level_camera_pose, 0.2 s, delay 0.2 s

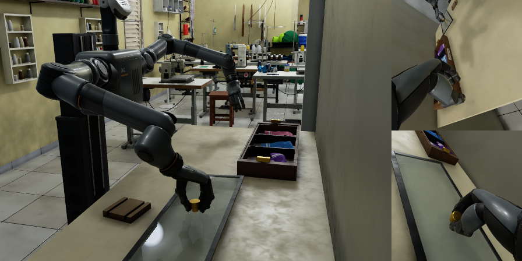R -6 456 925, 6 100 3, 93 -7 35, 17, tips 16 27 123, 25 63 125, 6 58 124, -13 55 121. L 208 381 1861, 34 94 -2, 10 -2 99, 34, tips 17 -21 123, 26 -72 125, 6 -72 124, -15 -73 121. Base. Camera 501, 0 26 97, 100 1 0
R499614481506600503593493535017t500500500i500500500m500500500r500500500 L552595715534594498510498599034t500500500i500500500m500500500r500500500 B500500500

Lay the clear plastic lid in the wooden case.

R498601481506600504593493536002t505532487i498478491m500490495 L552595716534594498510499599034
